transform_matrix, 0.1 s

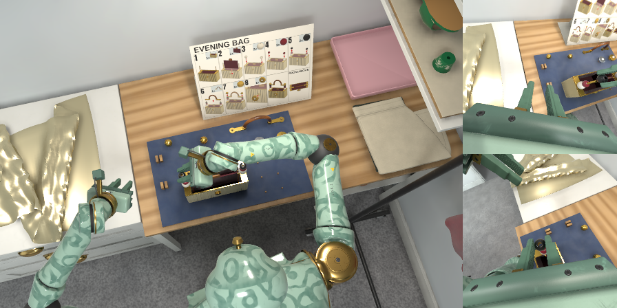R 497 30 228, 22 61 -76, 94 -35 0, 21. L 534 196 247, 51 -36 -78, -57 -82 1, 24. Base. Camera 148 23 1386, 29 -13 -95, -40 -92 0
right matrix: 0.266 0.938 0.223 0.497 0.714 -0.347 0.608 0.030 0.648 -0.002 -0.762 0.228; gripper: 0.021
left matrix: 0.644 -0.574 0.506 0.534 -0.444 -0.819 -0.364 0.196 0.624 0.010 -0.782 0.247; gripper: 0.024
base: 0.000 0.000 0.000

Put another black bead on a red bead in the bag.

right matrix: 0.266 0.938 0.222 0.495 0.715 -0.346 0.608 0.028 0.647 -0.003 -0.762 0.223; gripper: 0.012
left matrix: 0.644 -0.574 0.506 0.534 -0.444 -0.819 -0.364 0.196 0.624 0.009 -0.782 0.247
